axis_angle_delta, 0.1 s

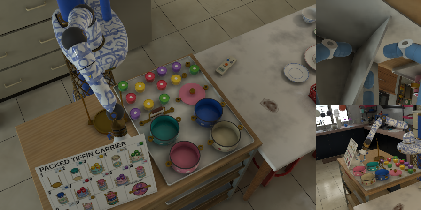R 723 -94 53, 57 -10 -82, 15 99 -1, 48, tips 0 -34 135, 27 16 133, -27 16 133. Base. Camera 1308 -245 1419, -49 25 -84, 46 89 -1

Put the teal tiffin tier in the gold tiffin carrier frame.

gripper: 4.1; thumb: 0.0 0.2 -0.3; index: -0.5 -0.3 0.0; middle: 0.3 -0.1 -0.1
base: 0.0 0.0 0.0
